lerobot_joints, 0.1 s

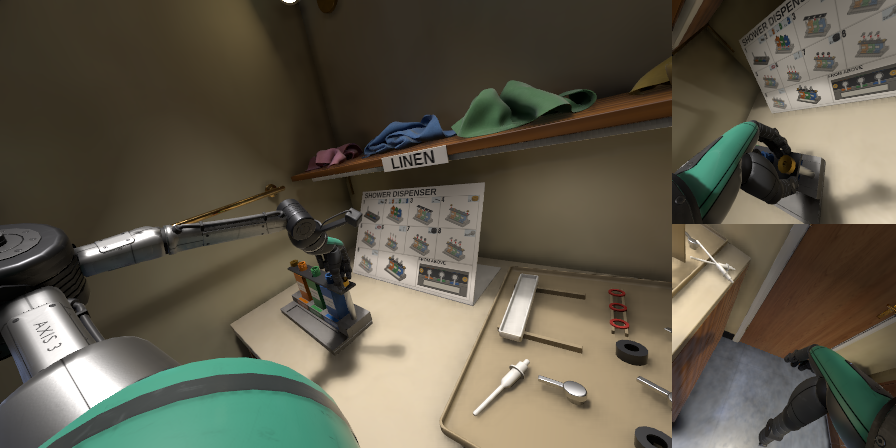R joints 37 55 -10 144 47 -101 47, 447 -217 93, 0 0 -100, 100 1 0, 96, tips 15 -12 123, 21 106 124, 4 106 125, -13 107 122, -28 104 102. L joints 67 137 -59 119 86 -51 55, 337 608 148, 1 -1 -100, -59 -81 0, 34, tips 15 -22 124, 23 -71 125, 6 -71 125, -10 -41 65, -22 -39 57. Torso joints 123. Base. Head 67 9. Camera 175 85 440, 32 91 -27, 88 -39 -27
{"right_j1.pos": 36.7, "right_j2.pos": 54.6, "right_j3.pos": -9.9, "right_j4.pos": 143.9, "right_j5.pos": 47.0, "right_j6.pos": -101.0, "right_j7.pos": 46.6, "right_grip.pos": 100, "right_thumb_x.pos": 15.0, "right_thumb_y.pos": -12.0, "right_thumb_z.pos": 123.1, "right_index_x.pos": 21.1, "right_index_y.pos": 105.6, "right_index_z.pos": 124.2, "right_middle_x.pos": 4.0, "right_middle_y.pos": 106.3, "right_middle_z.pos": 125.3, "right_ring_x.pos": -12.5, "right_ring_y.pos": 106.7, "right_ring_z.pos": 121.6, "right_little_x.pos": -28.1, "right_little_y.pos": 104.4, "right_little_z.pos": 102.2, "left_j1.pos": 66.6, "left_j2.pos": 137.3, "left_j3.pos": -58.9, "left_j4.pos": 119.5, "left_j5.pos": 86.0, "left_j6.pos": -51.4, "left_j7.pos": 54.7, "left_grip.pos": 35, "left_thumb_x.pos": 14.7, "left_thumb_y.pos": -22.1, "left_thumb_z.pos": 124.5, "left_index_x.pos": 23.5, "left_index_y.pos": -70.9, "left_index_z.pos": 125.5, "left_middle_x.pos": 6.0, "left_middle_y.pos": -71.3, "left_middle_z.pos": 125.0, "left_ring_x.pos": -10.0, "left_ring_y.pos": -40.5, "left_ring_z.pos": 64.7, "left_little_x.pos": -21.7, "left_little_y.pos": -39.4, "left_little_z.pos": 57.4, "t1.pos": 123.0, "forward.pos": 0.0, "left.pos": 0.0, "turn_left.pos": 0.0, "pan.pos": 67.0, "tilt.pos": 9.5}

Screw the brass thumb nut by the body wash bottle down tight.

{"right_j1.pos": 36.9, "right_j2.pos": 54.5, "right_j3.pos": -9.9, "right_j4.pos": 143.9, "right_j5.pos": 47.1, "right_j6.pos": -101.1, "right_j7.pos": 46.6, "right_grip.pos": 100, "right_thumb_x.pos": 14.9, "right_thumb_y.pos": -12.0, "right_thumb_z.pos": 123.1, "right_index_x.pos": 21.1, "right_index_y.pos": 105.6, "right_index_z.pos": 124.3, "right_middle_x.pos": 3.9, "right_middle_y.pos": 106.3, "right_middle_z.pos": 125.3, "right_ring_x.pos": -12.6, "right_ring_y.pos": 106.7, "right_ring_z.pos": 121.6, "right_little_x.pos": -28.1, "right_little_y.pos": 104.3, "right_little_z.pos": 102.2, "left_j1.pos": 55.1, "left_j2.pos": 133.8, "left_j3.pos": -48.9, "left_j4.pos": 118.4, "left_j5.pos": 81.2, "left_j6.pos": -67.9, "left_j7.pos": 87.7, "left_grip.pos": 35, "left_thumb_x.pos": 14.8, "left_thumb_y.pos": -22.0, "left_thumb_z.pos": 124.7, "left_index_x.pos": 23.5, "left_index_y.pos": -70.9, "left_index_z.pos": 125.5, "left_middle_x.pos": 6.0, "left_middle_y.pos": -70.7, "left_middle_z.pos": 125.5, "left_ring_x.pos": -10.0, "left_ring_y.pos": -40.6, "left_ring_z.pos": 65.4, "left_little_x.pos": -21.7, "left_little_y.pos": -39.4, "left_little_z.pos": 58.9, "t1.pos": 122.7, "forward.pos": 0.0, "left.pos": 0.2, "turn_left.pos": 0.0, "pan.pos": 66.9, "tilt.pos": 9.5}
